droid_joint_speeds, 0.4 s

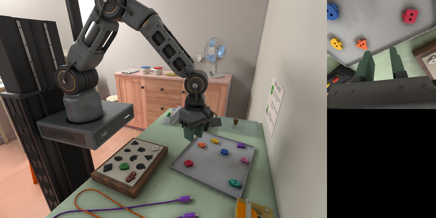R joints -2 35 103 -1 42 37, 519 14 71, 0 -1 -100, -57 -82 1, 33. Torso joints 468. Base. Camera 586 -482 377, -31 87 -39, 94 33 -2

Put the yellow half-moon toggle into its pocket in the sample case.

[-0.27, 0.47, -0.77, 0.02, 0.30, 0.24, 0.65, 0.000, 0.000, 0.000, 0.000]
